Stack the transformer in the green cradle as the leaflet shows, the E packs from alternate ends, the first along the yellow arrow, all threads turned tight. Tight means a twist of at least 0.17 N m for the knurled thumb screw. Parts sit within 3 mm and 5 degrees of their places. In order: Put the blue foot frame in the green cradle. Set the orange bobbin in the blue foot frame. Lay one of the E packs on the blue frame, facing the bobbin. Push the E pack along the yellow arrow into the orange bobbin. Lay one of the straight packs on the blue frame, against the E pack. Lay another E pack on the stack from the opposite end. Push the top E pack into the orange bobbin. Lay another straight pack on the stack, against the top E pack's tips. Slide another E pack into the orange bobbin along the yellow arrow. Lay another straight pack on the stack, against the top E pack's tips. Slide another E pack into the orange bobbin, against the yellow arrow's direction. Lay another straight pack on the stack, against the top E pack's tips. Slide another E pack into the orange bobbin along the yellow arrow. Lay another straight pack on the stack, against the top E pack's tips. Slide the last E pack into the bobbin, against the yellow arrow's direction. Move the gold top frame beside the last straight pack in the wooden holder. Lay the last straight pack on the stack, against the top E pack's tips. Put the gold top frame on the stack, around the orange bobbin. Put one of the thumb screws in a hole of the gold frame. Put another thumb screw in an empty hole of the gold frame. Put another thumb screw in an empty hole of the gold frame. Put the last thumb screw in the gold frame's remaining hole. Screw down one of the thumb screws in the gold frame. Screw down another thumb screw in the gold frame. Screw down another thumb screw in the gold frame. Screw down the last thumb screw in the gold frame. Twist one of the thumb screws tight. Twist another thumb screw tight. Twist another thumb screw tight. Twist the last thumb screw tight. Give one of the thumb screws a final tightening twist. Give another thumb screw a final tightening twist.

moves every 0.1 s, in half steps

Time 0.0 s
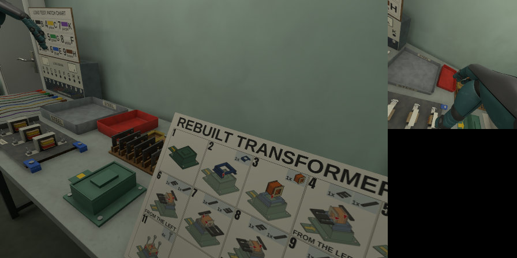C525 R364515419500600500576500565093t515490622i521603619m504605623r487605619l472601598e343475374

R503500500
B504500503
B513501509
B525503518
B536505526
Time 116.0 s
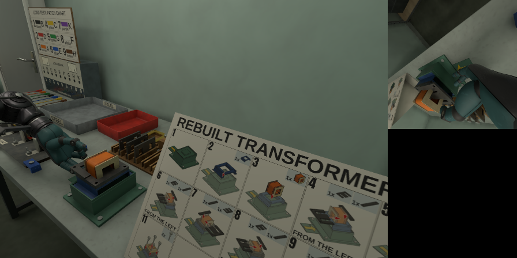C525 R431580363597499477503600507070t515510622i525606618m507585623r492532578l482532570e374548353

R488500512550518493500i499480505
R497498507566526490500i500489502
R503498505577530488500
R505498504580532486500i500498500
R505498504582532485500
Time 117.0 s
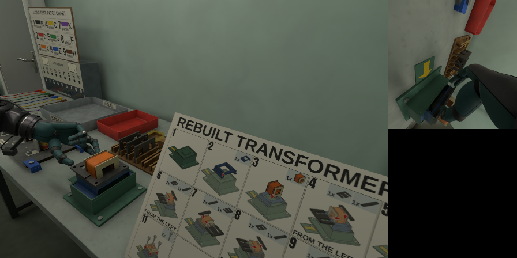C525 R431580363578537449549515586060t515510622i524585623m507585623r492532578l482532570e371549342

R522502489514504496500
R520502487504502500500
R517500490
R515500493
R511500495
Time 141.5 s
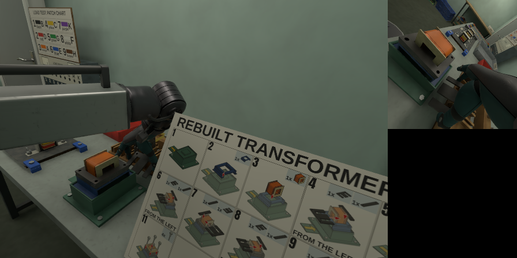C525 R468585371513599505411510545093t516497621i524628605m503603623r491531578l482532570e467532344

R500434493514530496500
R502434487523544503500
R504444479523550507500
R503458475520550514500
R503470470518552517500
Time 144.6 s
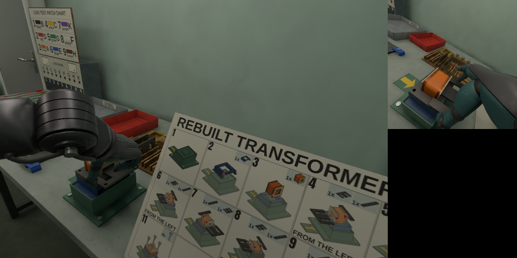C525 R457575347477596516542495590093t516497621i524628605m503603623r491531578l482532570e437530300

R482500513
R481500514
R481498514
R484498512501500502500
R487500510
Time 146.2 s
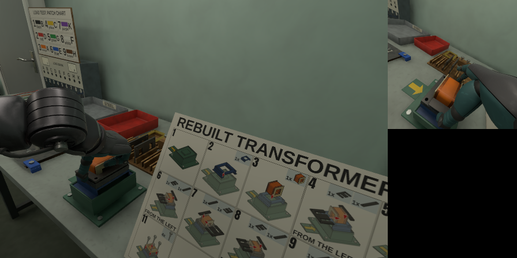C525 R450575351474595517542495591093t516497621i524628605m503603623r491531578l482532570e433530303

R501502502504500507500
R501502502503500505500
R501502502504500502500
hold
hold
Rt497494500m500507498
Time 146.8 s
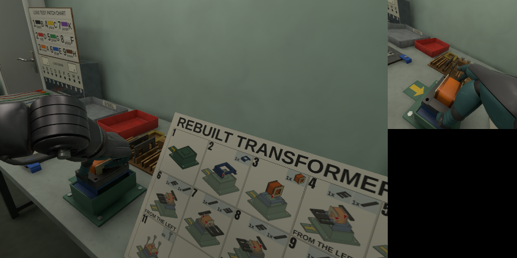C525 R450576351471594520542493590093t516497621i524628605m503603623r491531578l482532570e434532302

Rt497492500m500510498
Rt496489499
R500502500t498493499m500507498
Rt500499500m501502500
Rt500503501m501500500
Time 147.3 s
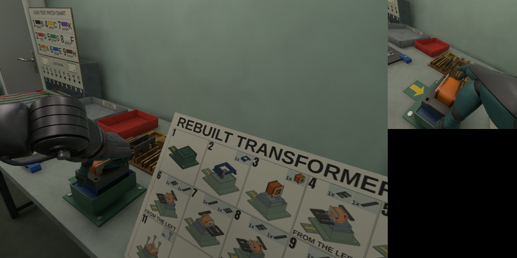C525 R450576351472594520542493590093t513487621i524628605m503613620r491531578l482532570e434532302

hold
Rm500499501
Rt500501500
hold
hold
R503492501
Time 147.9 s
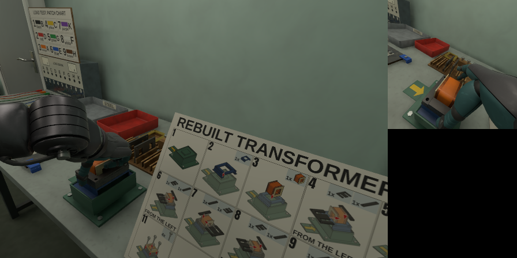C525 R450576351472594520542493590093t513490622i524628605m504612622r491531578l482532570e434532302

R503484501
R502470499
R503458498
R504462500
R503476501
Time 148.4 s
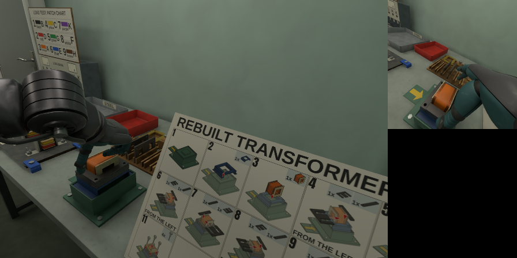C525 R451567351472594520542493590093t513490622i524628605m504612622r491531578l482532570e434525302

R503488501
hold
hold
hold
R515506505496500493500t502500500i500479513m503493501
R535512511489502486500
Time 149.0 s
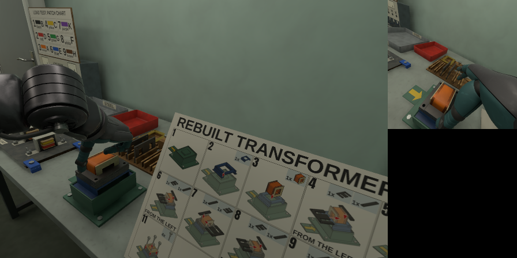C525 R452567351474595519542494591093t513490622i524625608m504611622r491531578l482532570e435524302

R565522519481504472500
R590530525473504460500i500490504
R601534527468504456500i500495502
R607536528469504453500
R609538529471504452500
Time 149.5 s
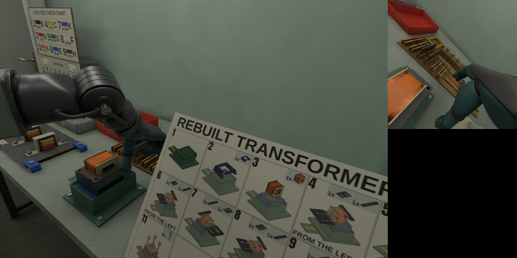C525 R474574355503600498544500590093t515490622i524604619m507605623r491531578l482532570e443526318

R610540526472504454500
R608542523473500456500
R609542520474498457500
R606542520475498459500
R598540518477496462500
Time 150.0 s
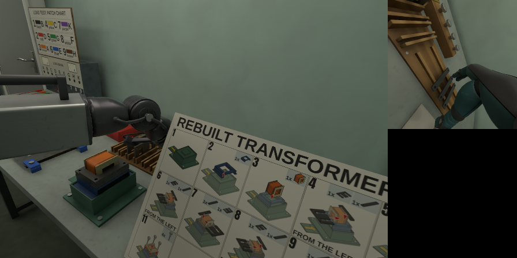C525 R509586361545585471546506589093t515490622i524604619m507605623r491531578l482532570e456539334

R574528513482496471500
R546518507489498481500
R521510504
R506504501
hold
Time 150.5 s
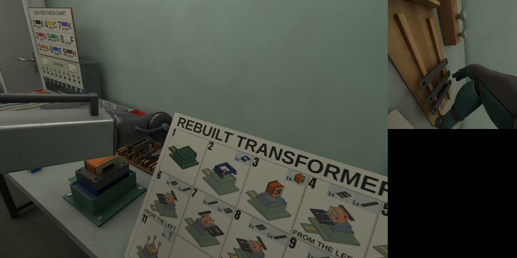C525 R521590363557574465545507589093t515490622i524604619m507605623r491531578l482532570e462546340

hold
hold
Ri498506497
Ri499504498
Ri499505498
Ri501509496
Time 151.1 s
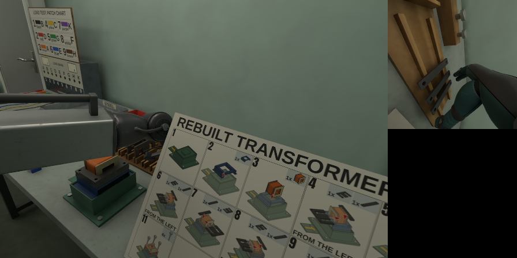C525 R521590363557574465545507589093t515490622i523609617m507605623r491531578l482532570e462546339

hold
Ri501505497
Ri500504498
Ri500504497
Ri500507496
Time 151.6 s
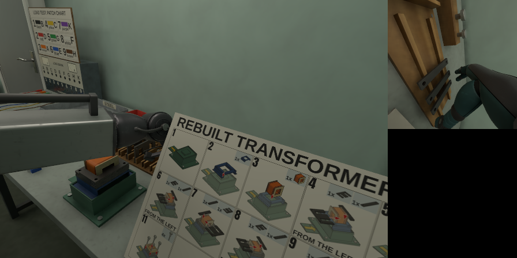C525 R521590363557574465545507589093t515490622i523618612m507605623r491531578l482532570e462546339

hold
hold
R502506499499500498500i500502498
R502512499
R502518499
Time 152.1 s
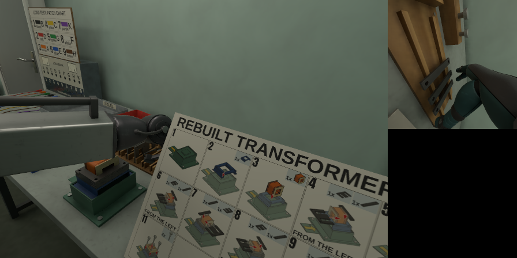C525 R521592363558574465545507589093t515490622i524623609m507605623r491531578l482532570e462548339

R501522497i500502498
R501520497
R500512500
Ri501502498
hold
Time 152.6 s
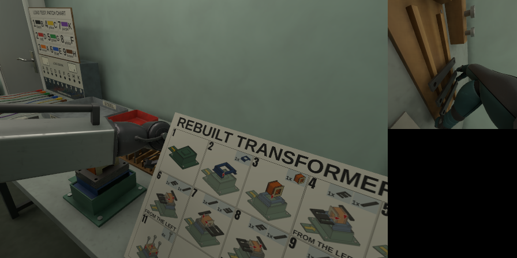C525 R521595362558574465546507589093t515490622i524626607m507605623r491531578l482532570e462551339

hold
Rt501504500m497497500
Ri500499500
Rt501504500i500499501m498497500
Ri500498501m500497500
Ri500498501m500496500
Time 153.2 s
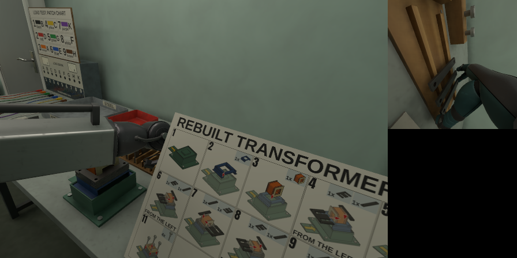C525 R521595362558574465545507589093t516494622i524625607m504602623r491531578l482532570e462551339

Rt500502501i500499501m500495501
Rt499503501i499498502m500494501
hold
Rt499504501i500501500
Rt499505500i500503498
Rt499506500i501504497
hold
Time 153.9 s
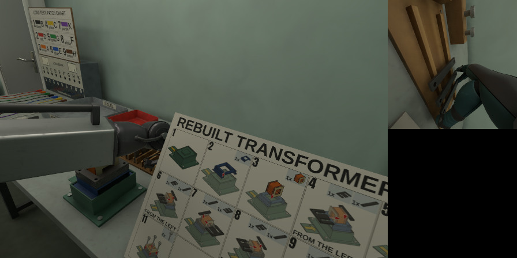C525 R521595362558574465545507589093t516495622i524626607m504601623r491531578l482532570e462551339

hold
R500496500
R500490500
R493474500
R481454500
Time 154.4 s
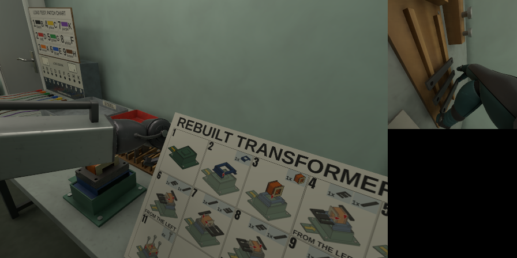C525 R520593362558574465545507589093t516496622i525627606m504603623r491531578l482532570e461549339

R468434501
R458422500t499498500i500501499m500497500
R451418500m500496501
R448420499t498497499m500495501
R441430499t499498499m500494501
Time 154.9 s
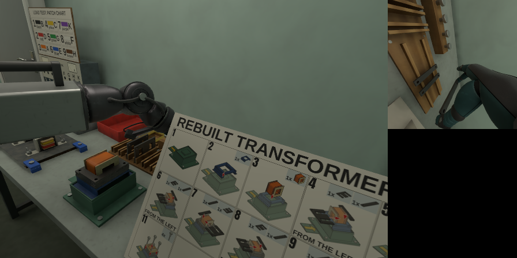C525 R508572362558574465545507589093t515493622i525628605m504601623r491531578l482532570e449531338

R432446500
R420470500t499503500m500497500
R410490499
R403498499
R403500499
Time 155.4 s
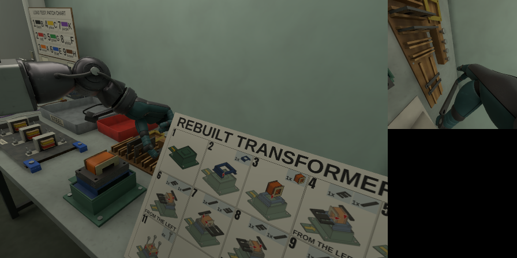C525 R485564361558574465545507589093t515493621i525628605m504601623r491531578l482532570e427524335

R403500499
R403500499
R403500499
R404502500
R406502499
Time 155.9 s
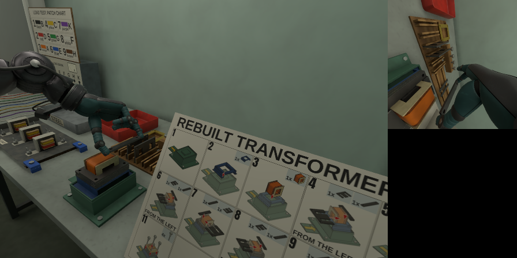C525 R457564361558573465545507589093t515493621i525628605m504601623r491531578l482532570e402525333

R407506498
R419520498
R440534497
R469542495
R496546493
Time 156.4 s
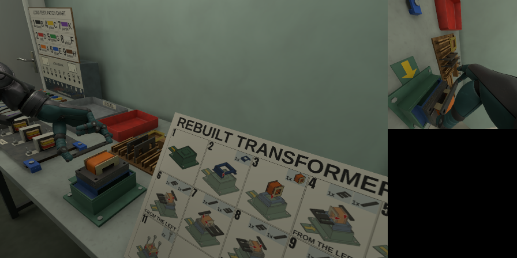C525 R438571359558573465546507589093t515493621i525628605m504601623r491531578l482532570e386530330

R507534493
R509520495
R506510499
hold
hold
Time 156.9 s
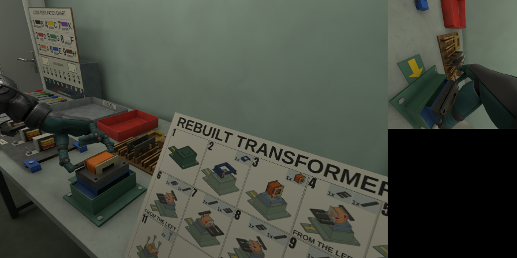C525 R439576358558574465546507589093t515493621i525628605m504601623r491531578l482532570e387534329

hold
R504502500502500503500
R506504499506498506500
R508506498506498506500
R508506498503500505500
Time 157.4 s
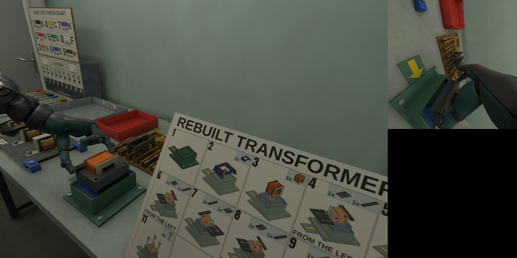C525 R440577358556576467545506589093t515493621i525628605m504601623r491531578l482532570e388534327

R507506500502500503500
R504504500
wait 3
Rt500501500m500499500
Rt500501500m500501500
Rt500499500
hold
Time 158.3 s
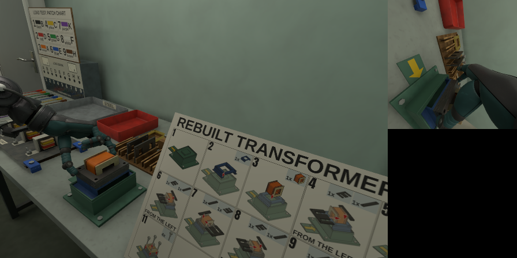C525 R440578358555578468544506589093t515493621i525628605m504602623r491531578l482532570e389534327

R501496502t500498500m500501500
R501490502t500498500i500499501m500502500
R499480503t500496500i500493505m501502500
R498474501t500498500i499486509
R498478501i499483510m502501500
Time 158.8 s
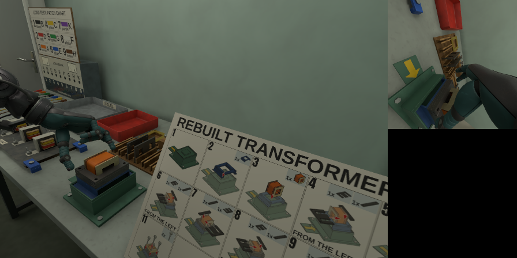C525 R440573358555577468544505589093t514489621i524619611m505604623r491531578l482532570e389531327

R501486502i499485508
R501494502i500489506
hold
Ri500496502
hold
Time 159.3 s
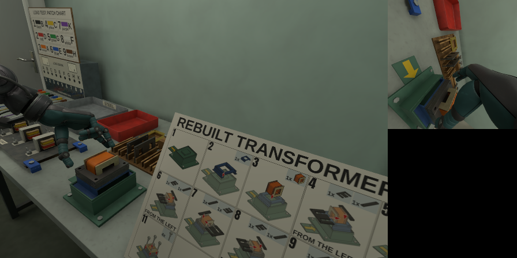C525 R440572358555578468544506589093t515490621i524605619m506605623r491531578l482532570e389529327

R504498502500498500500t500504500i500497501m500498500
R507488507499488503500t500507501i500495502m500495500
R512474516500474507500t500510501i500492503m500492500
R526466535498452513500t500511500i500490503m500490500
R542464557499432517500t500511500i500490502m500489500
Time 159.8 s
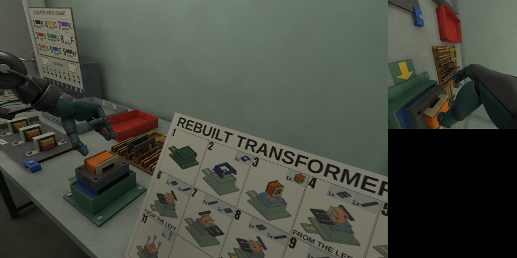C525 R444566365556581483517509598079t515501622i524595622m506596623r491531578l482532570e396524326

R555476574499422522500t500510500i500490502m500488500
R565490587499418522500t500510500i500490501m500488500
R569502589499414522500t500509500i500489501m500488500
R567512586499414522500i500489500m500489500
R558536575499418522500t500505500i500490500m500489500
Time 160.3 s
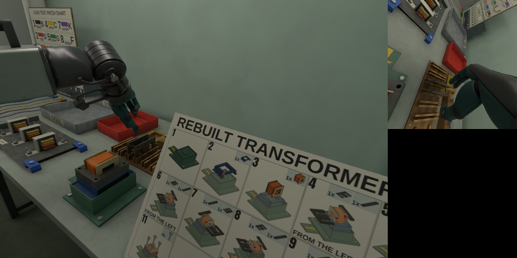C525 R460566389537591520441507580049t515514622i524579623m506578623r491531578l482532570e437518339

R547556561499424522500t500505500i500493500m500489500
R533554538500444516500t500506500i500492500m500489500
R518540522500464512500t500507500i500492500m500495500
R508520509499482506500t500508500i500492500m500496500
Rt500508500
